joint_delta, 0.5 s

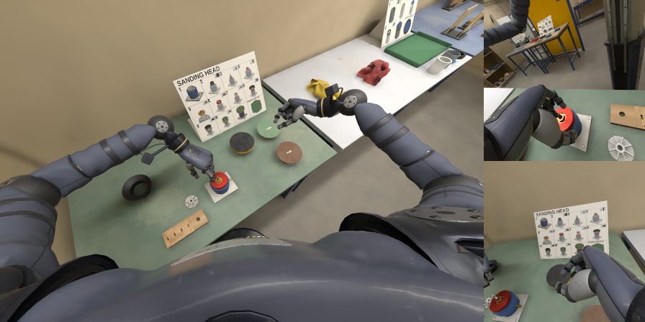R joints 22 58 -26 105 97 -51 18, 501 -203 242, -19 71 -68, 97 26 0, 5, tips 16 33 125, 16 62 125, 7 44 75, -10 40 66, -21 39 60. L joints 54 42 -74 101 107 -75 -64, 366 93 142, -22 -1 -98, 44 89 -11, 30, tips 16 -16 125, 16 -78 125, 6 -43 73, -10 -40 65, -21 -39 59. Torso joints 856. Base. Camera 115 -10 689, 48 -7 -87, -14 -99 0

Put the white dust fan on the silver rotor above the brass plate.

R500500500500499500501501t500500500i500500501m500500500r500501499l500500500 L438580524503532579590508t500505500i500495500m500500501r500500502l500500501 B500500500
